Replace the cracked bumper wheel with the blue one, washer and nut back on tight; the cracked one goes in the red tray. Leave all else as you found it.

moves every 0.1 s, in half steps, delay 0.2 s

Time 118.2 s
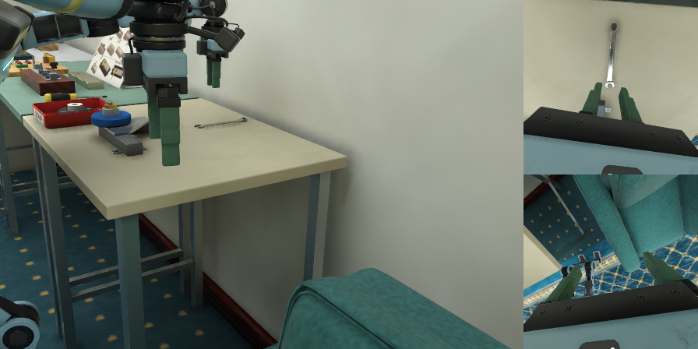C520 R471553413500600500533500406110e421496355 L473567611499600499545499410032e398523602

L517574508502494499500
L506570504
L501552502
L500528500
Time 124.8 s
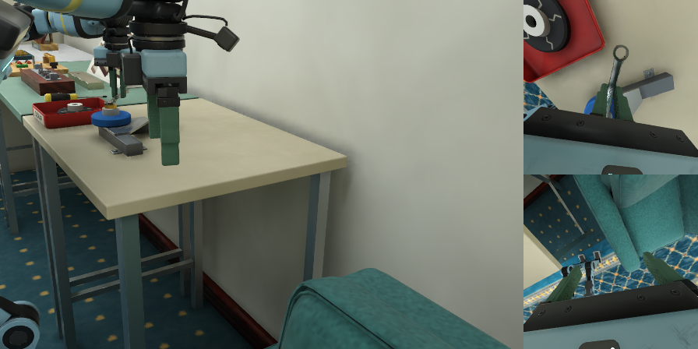C520 R471552413500600500533500406110e421496355 L409574596498600500600502492013e339529622

L556500467498570496500
L553500460498572496500
L548500454497572497500e551486491
L543500447497572497500
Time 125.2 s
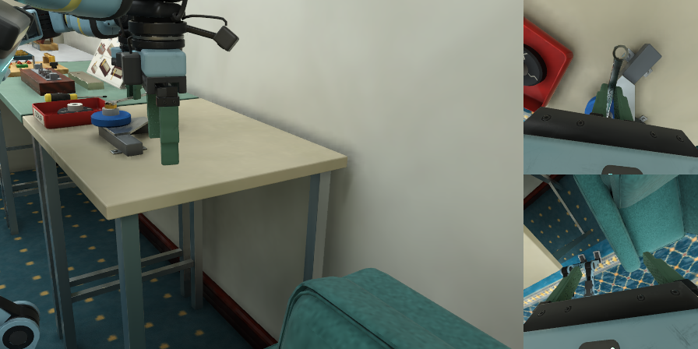C520 R471552413500600500533500406110e421496355 L420573593498600501583502444013e351527622

L536500441497572497500
L529500440495568498500
L518500455495542498500
L510500472495518498500
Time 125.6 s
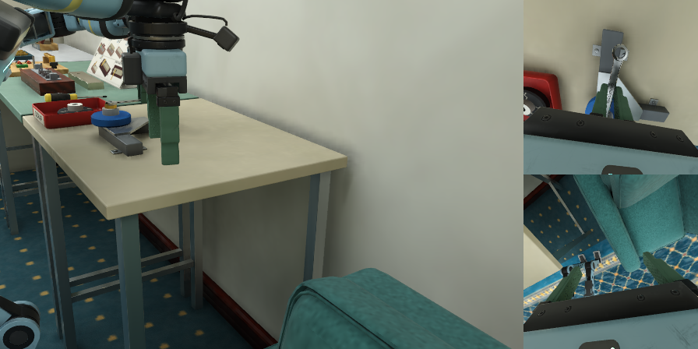C520 R471552413500600500533500406110e421496355 L428573585499600502544503410013e362525620

hold
hold
L508498464495528498500
L510498448495548498500
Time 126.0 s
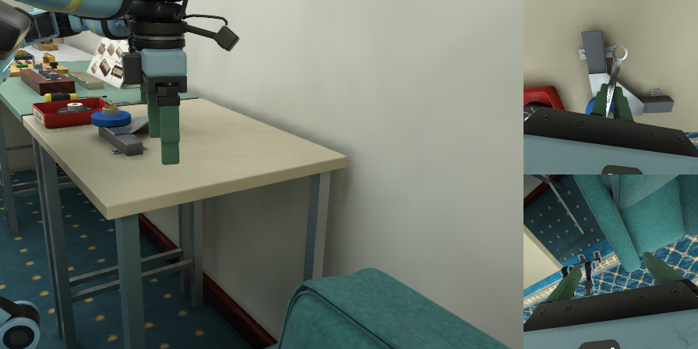C520 R471552414500600500533500406110e421496355 L429574582499600502529503404013e365525619

L506498439495556498500
L502498438493556499500
L495498437494556501500e521494493
L490498437494556501500e522490491
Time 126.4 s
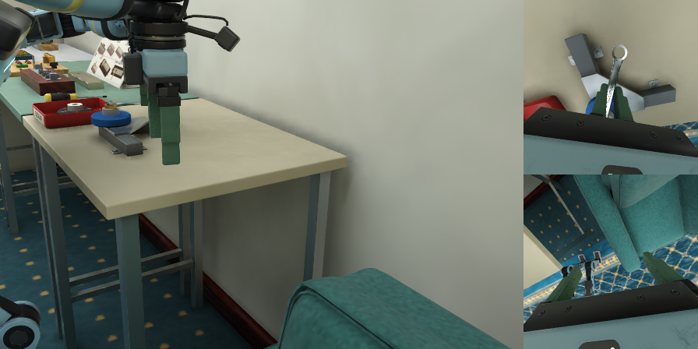C520 R472552414500600500533500406110e421496355 L431574576500600503504503400013e368525618

L484498437492556501500
L478498438493556503500
L469498439493558503500
L467498443493556503500
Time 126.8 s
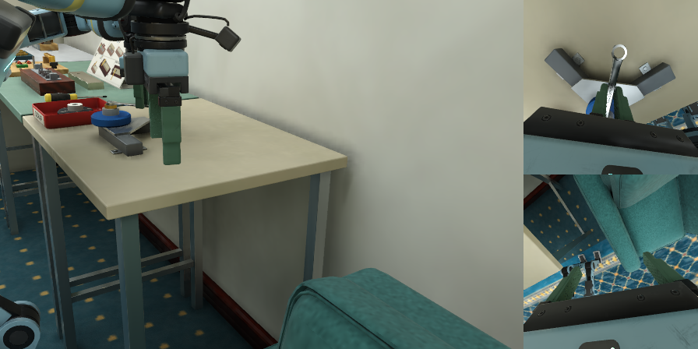C520 R472553414500600500533500406110e421496355 L430574568501600503468503405013e372524617

L472498455493536505500
L478498468493518505500
hold
hold
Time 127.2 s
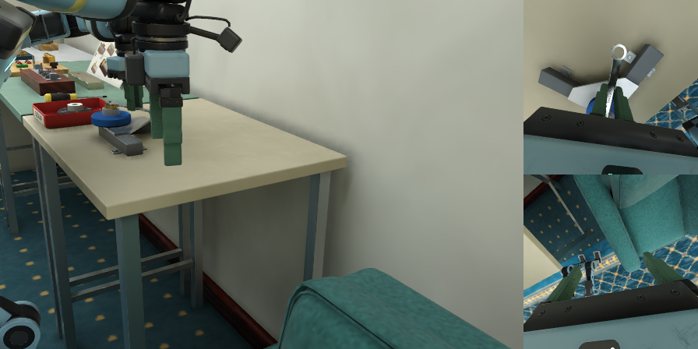C520 R472553414499600500533500406110e421496355 L427574562502600503440504420013e374524616

L487498480493502505500
L492498486493494505500
L498498494493492505500
L500500500495490504500
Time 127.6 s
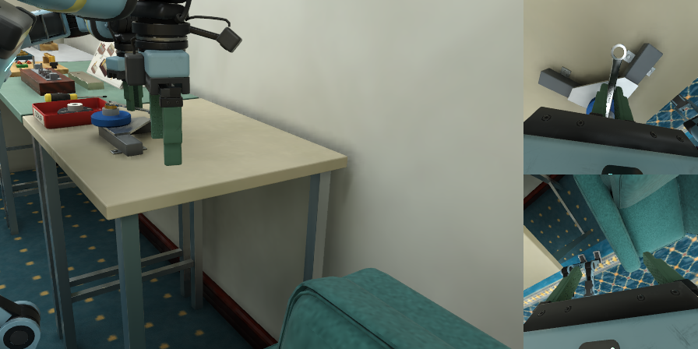C520 R472553414500600500533500406110e421496355 L427574562502600503440504420013e374524616

L500500500
L500500500
hold
hold
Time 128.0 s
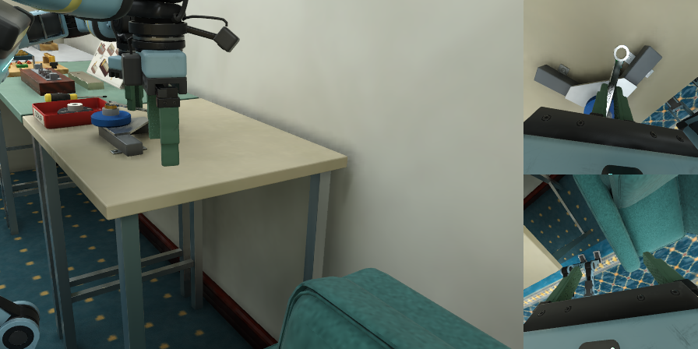C520 R471553413500600500533500406110e421496355 L427573562500600501444501417013e373525617

L513498494
L528498490
L534496488e529490486
L533492490500498500500
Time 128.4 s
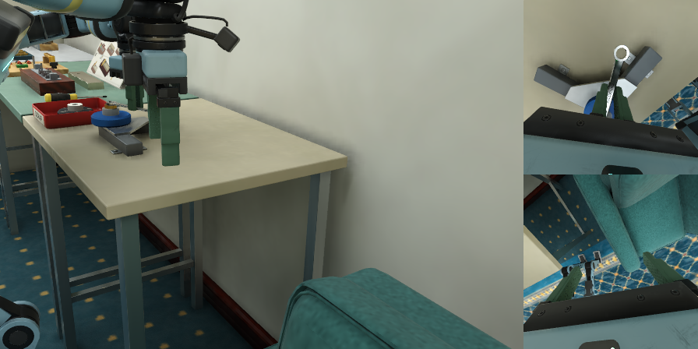C520 R471553413500600500533500406110e421496355 L428573562500600500445500417013e374525616

L537478506500490500500
L548468525499480498500
L560478555501466497500
L568492582502452499500
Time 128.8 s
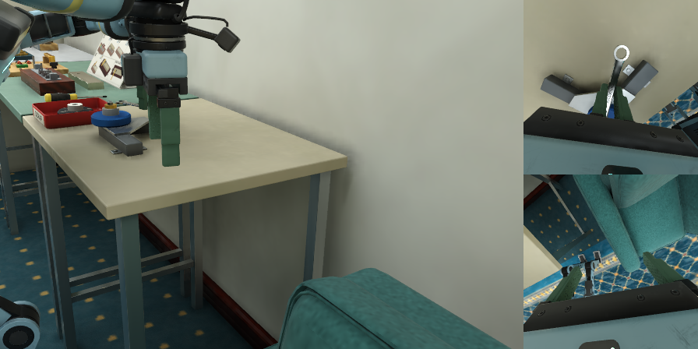C520 R471553413500600500533500406110e421496355 L437570561500600500450500414013e381522613

L571500594501444502500e510494493
L571502594500444500500
L573500595501444497500
L573502593502446499500
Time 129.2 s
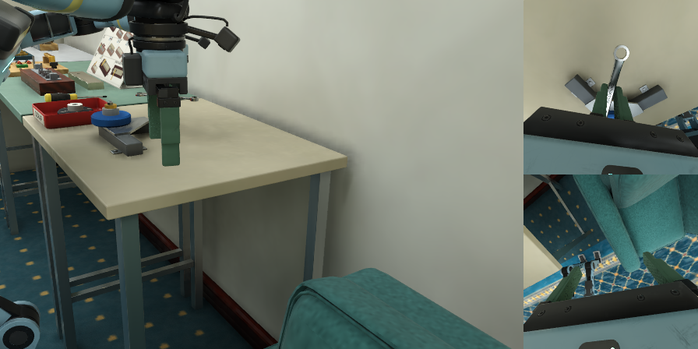C520 R472553413500600500533500406110e421496355 L450568576499600499478499402013e383522612

L570500592502446499500
L569500590502446499500
L562506578504454498500
L552514565504462498500
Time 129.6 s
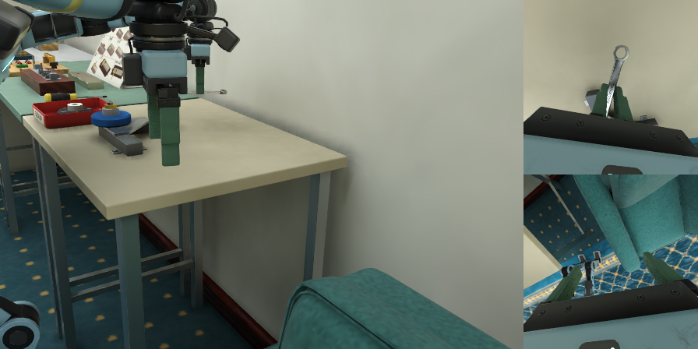C520 R472553413500600500533500406110e421496355 L466568597500600499520499402013e390523608

L545520559502466499500
L534542544502474499500
L522568525502484499500
L510584513
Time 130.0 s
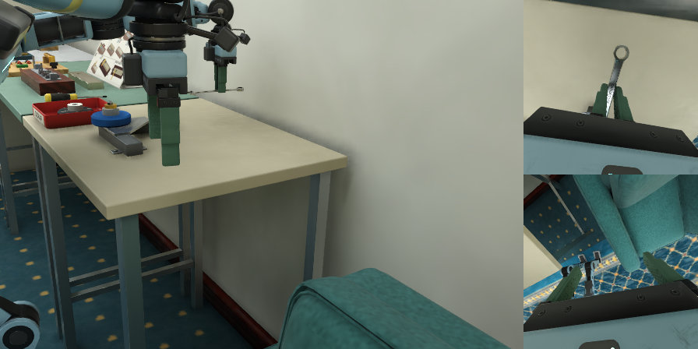C520 R471553413500600500533500406110e421496355 L477571612500600499549499413013e402524598

L502584506500498500500
L500570500
L501550497
L499528498
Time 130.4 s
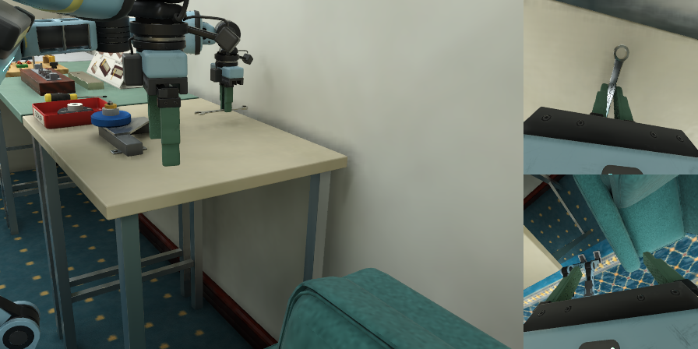C520 R472553413500600500533500406110e421496355 L480587616500600500556500417013e406532595

L500512500
hold
L500502500
hold
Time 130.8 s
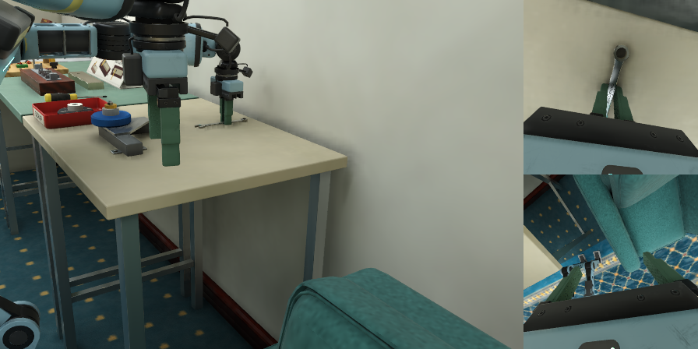C520 R471553413500600500533500406110e421496355 L480595616500600500556500417013e406536595

hold
L500502500500500500520
hold
hold
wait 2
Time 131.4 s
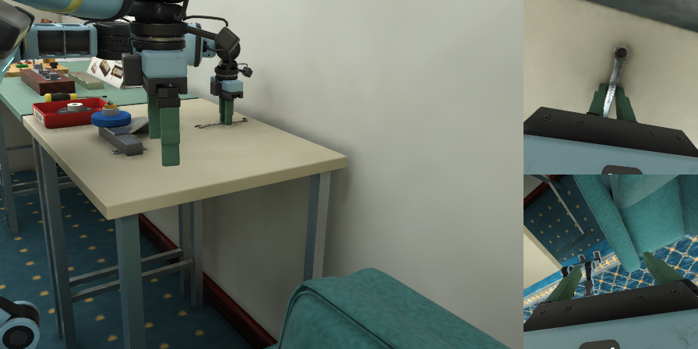C520 R471553413500600500533500406110e421496355 L480595616500600500556500417026e406536595

hold
L501490497
L501470497
L499442498
L495416498
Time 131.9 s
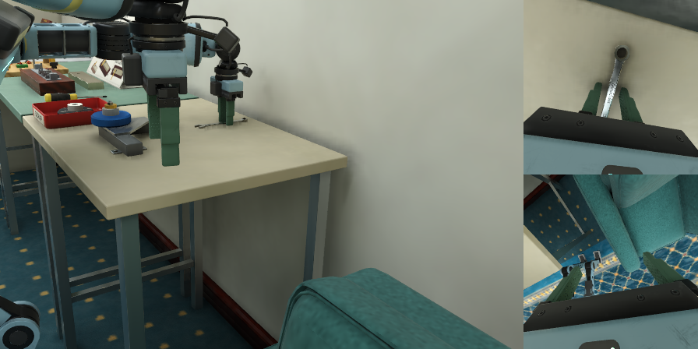C520 R471553413500600500533500406110e421496355 L480594616500600500556500417033e406536595

L486402493500500500540
L475402487500500500540
Re500500500 L466408482500500500540e462448527
L461412480500500500540
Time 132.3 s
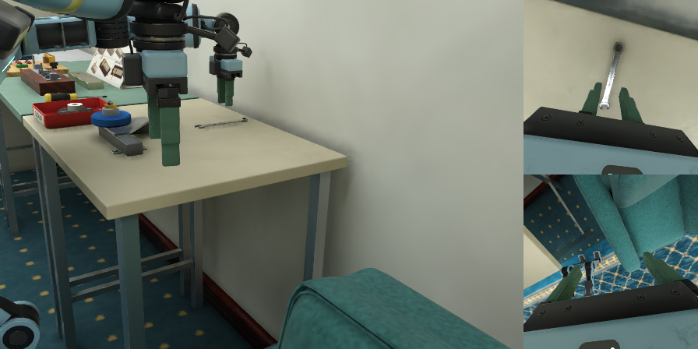C520 R472553413500600500533500406110e421496355 L479577615500600500556500417033e404528597

L465430480500500500540
L474450485498500501534
L486472493
hold
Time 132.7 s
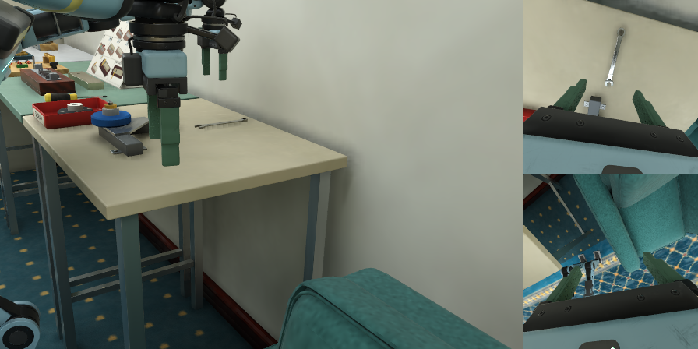C520 R471553413500600500533500406110e421496355 L471558610501600501556500417091e395518603

hold
hold
hold
hold
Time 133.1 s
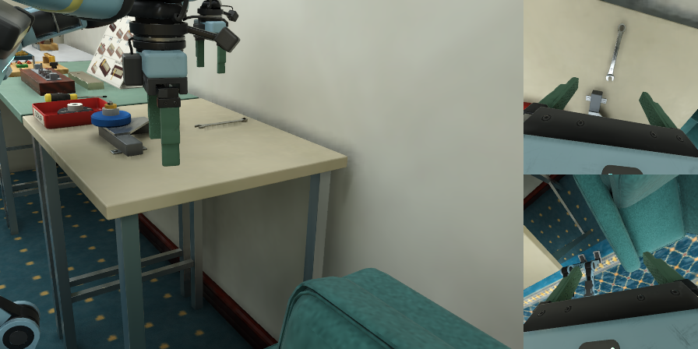C520 R472553413500600500533500406110e421496355 L469555610500600500556500417110e394516604

hold
hold
hold
hold
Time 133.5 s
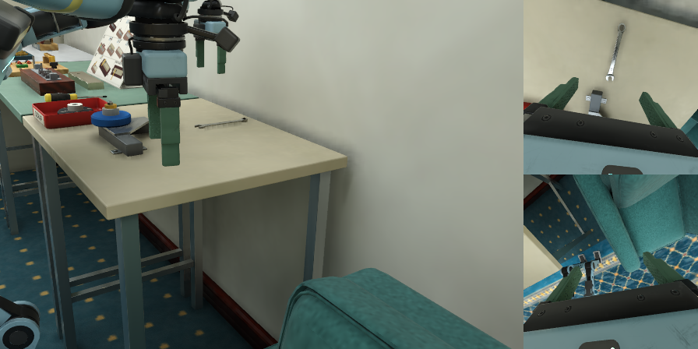C520 R472553413500600500533500406110e421496355 L469555609500600500556500417110e394516604

hold
hold
hold
hold
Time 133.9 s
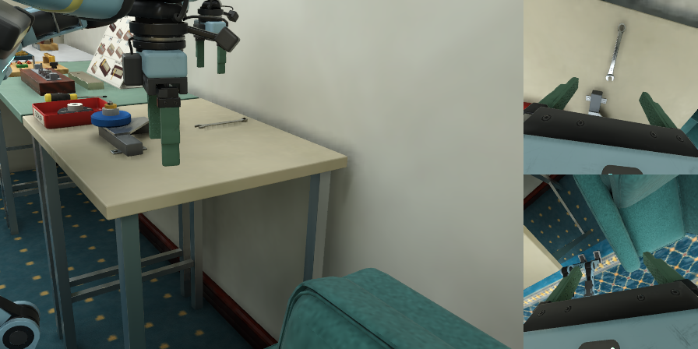C520 R472553413500600500533500406110e421496355 L469555609500600500556500417110e394516603

done
